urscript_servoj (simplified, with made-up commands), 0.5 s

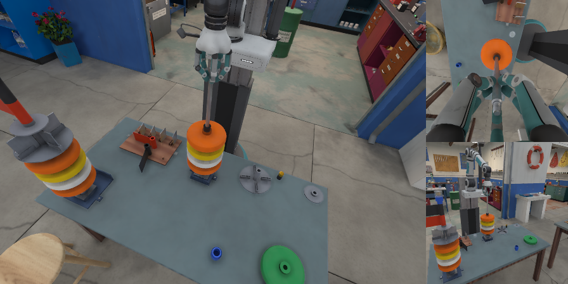R joints -11 0 123 0 57 -124, 452 76 577, -1 0 -100, -70 71 0, 16, tips 0 -16 147, 16 -5 147, 10 13 147, -10 13 147, -16 -5 146. Torso joints 842. Base. Camera 1009 274 913, -65 -19 -74, -37 93 8
servoj([-0.1887, 0.0078, 2.1538, 0.0015, 0.9862, -2.1604])
rq_move(228)
set_thumb([0.000, -0.016, 0.147])
set_index([0.016, -0.005, 0.147])
set_middle([0.010, 0.013, 0.147])
set_ring([-0.010, 0.013, 0.147])
set_little([-0.016, -0.005, 0.146])
set_torso([0.842])
set_base([0.000, 0.000, 0.0000])

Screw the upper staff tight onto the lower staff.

servoj([-0.1870, 0.0065, 2.1557, 0.0036, 0.9838, -2.1619])
rq_move(255)
set_thumb([0.000, -0.002, 0.139])
set_index([-0.004, 0.001, 0.135])
set_middle([-0.003, -0.004, 0.135])
set_ring([0.003, -0.004, 0.134])
set_little([0.004, 0.001, 0.135])
